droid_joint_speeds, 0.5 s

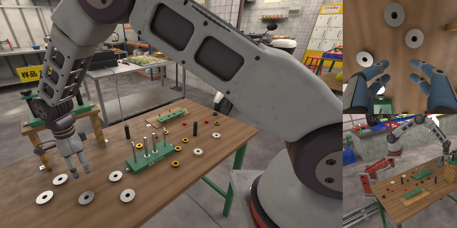R joints 18 53 86 -1 41 31, 863 -198 57, -1 -1 -100, 67 -75 0, 45, tips 18 -31 147, 18 31 147, -18 31 147, -18 -31 147. Torso joints 460. Base. Camera 501 223 516, 5 -87 -49, -100 -5 -2

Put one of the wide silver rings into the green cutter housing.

[-0.07, 0.18, -0.39, 0.00, 0.21, 0.08, 0.64, 0.000, 0.000, 0.000, 0.000, 0.000, 0.000, 0.000, 0.000, 0.000, 0.000, 0.000, 0.000, 0.000, 0.000, 0.000, 0.000]
